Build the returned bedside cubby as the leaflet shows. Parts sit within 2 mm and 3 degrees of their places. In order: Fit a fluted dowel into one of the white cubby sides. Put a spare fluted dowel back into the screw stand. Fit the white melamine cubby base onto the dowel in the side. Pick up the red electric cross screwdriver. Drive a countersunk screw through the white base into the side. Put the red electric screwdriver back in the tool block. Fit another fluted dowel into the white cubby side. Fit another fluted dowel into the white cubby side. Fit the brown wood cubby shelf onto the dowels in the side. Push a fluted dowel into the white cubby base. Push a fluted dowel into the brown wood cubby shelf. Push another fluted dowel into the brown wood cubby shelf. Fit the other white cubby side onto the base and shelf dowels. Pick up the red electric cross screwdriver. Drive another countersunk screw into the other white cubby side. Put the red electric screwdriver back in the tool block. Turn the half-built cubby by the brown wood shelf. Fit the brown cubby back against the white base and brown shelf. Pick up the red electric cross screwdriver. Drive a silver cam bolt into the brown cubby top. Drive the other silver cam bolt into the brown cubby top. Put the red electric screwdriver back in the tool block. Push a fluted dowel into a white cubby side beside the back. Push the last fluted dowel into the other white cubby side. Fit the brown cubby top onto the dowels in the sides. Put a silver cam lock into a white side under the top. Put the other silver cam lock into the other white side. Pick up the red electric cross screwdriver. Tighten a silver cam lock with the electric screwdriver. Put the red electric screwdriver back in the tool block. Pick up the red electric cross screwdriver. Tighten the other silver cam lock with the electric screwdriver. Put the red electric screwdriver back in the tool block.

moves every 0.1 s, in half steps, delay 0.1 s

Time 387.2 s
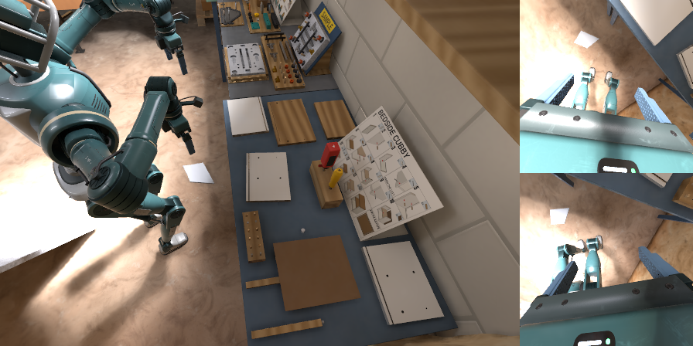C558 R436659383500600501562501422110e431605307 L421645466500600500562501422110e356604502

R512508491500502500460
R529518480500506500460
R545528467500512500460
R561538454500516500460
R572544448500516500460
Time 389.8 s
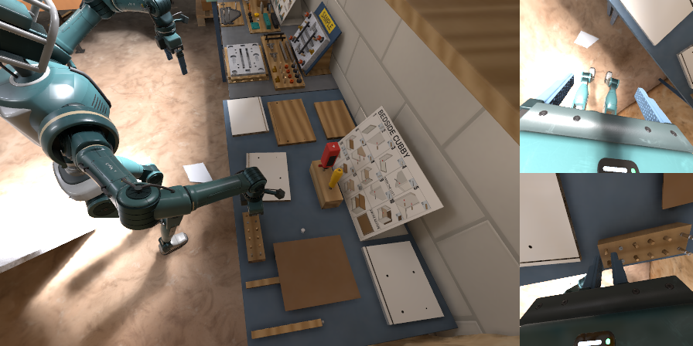C558 R497704339500600500515500401018e435622306 L421645466500600500562501422110e356604502

R501518502
R503526501
R503528501
R500526500
R500516500
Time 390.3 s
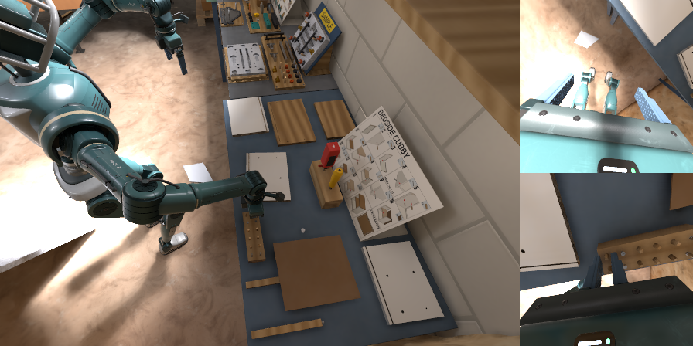C558 R498710339500600500515500401018e438621309 L421645466500600500562501422110e356604502

R500508500
hold
hold
R500500500500500500482
hold
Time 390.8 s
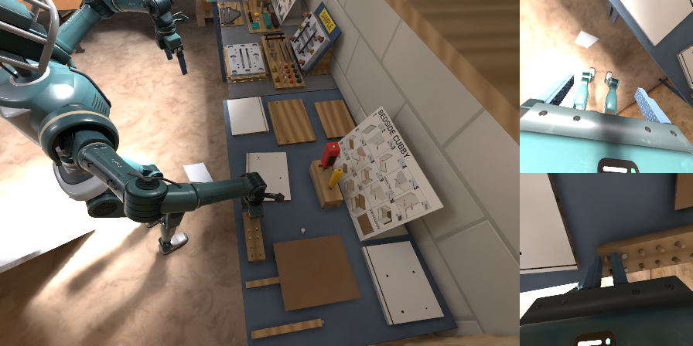C558 R498712339500600500515500401008e438621309 L421645466500600500562501422110e356604502

hold
hold
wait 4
R500492500
R500482500
R500462500
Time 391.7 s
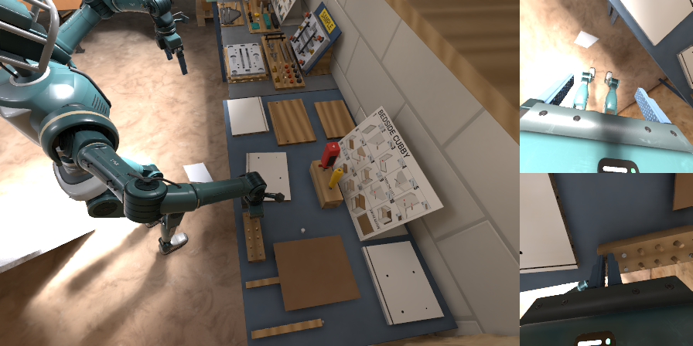C558 R498710339500600500515500401006e438621308 L421645466500600500562501422110e356604502

R500440500
R498416501
R498400501e480508478
R500394500e489502487
R500390500
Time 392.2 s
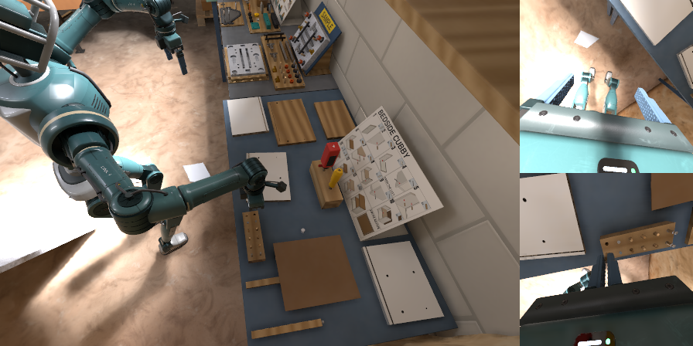C558 R498687339501600500515500401006e432623303 L421645466500600500562500422110e356604502

R500390500
R500388500
R499390498
R499392498500502500500
R500402500
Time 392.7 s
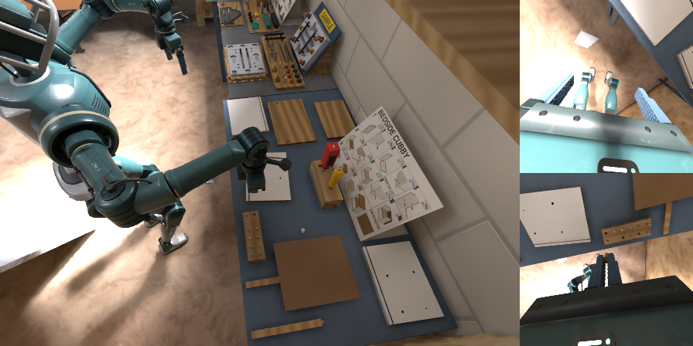C558 R498657339501600500515500401006e431611305 L421645466499600500562501422110e356604502

R500418500
R500444500
R500468500
R500486500
hold
